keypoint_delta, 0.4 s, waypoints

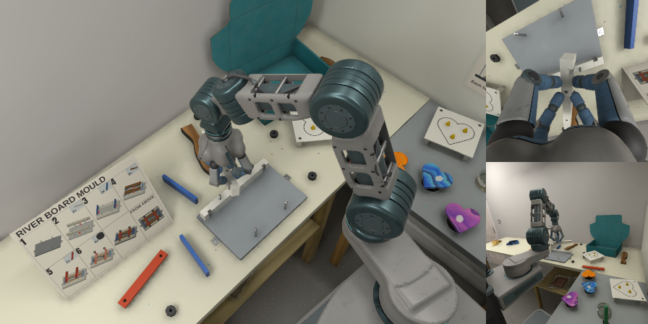R -47 914 584, 7 100 0, -93 7 37, 26, tips 0 -23 155, 23 0 155, 0 22 155, -21 0 154. Base. Camera 1049, -1 83 56, 100 1 0

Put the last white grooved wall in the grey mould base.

R522497465496497492538498504t501525485i459497468m503465474r529496482 B500500500
